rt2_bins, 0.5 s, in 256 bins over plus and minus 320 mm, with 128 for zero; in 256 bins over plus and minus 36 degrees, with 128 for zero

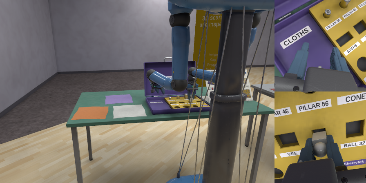R 444 -52 68, 0 0 -100, -2 -100 0, 25. L 459 207 131, 45 -46 -76, -72 -70 0, 43. Base. Camera -1026 626 594, 95 -14 -29, -15 -99 -1

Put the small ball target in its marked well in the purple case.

0 128 128 124 128 128 128 255 128 128 128 128 128 128 138 128 128 128
